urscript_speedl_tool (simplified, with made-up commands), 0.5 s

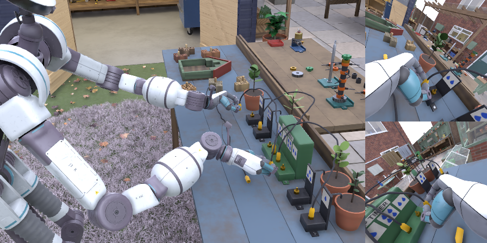R 303 876 1228, 81 47 36, 41 0 -91, 2, tips 24 41 133, 27 71 135, 9 56 79. L 247 875 1722, 87 47 -13, -15 1 -99, 2, tips 24 -42 133, 27 -72 135, 9 -56 79. Base. Camera 954, -2 48 88, 100 4 0

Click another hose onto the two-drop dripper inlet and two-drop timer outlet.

right: speedl(in_tool([0.045, -0.011, 0.084, 0.01, 0.01, 0.01]), a=5)
right: rq_move(255)
right: set_thumb([-0.001, 0.005, -0.002])
right: set_index([0.001, -0.004, -0.002])
right: set_middle([0.000, 0.000, 0.000])
left: speedl(in_tool([0.046, 0.012, 0.081, 0.00, 0.01, -0.04]), a=5)
left: rq_move(255)
left: set_thumb([0.000, -0.002, 0.000])
left: set_index([0.000, 0.002, 0.002])
left: set_middle([0.000, 0.000, 0.000])
set_base([0.000, 0.000, 0.000])
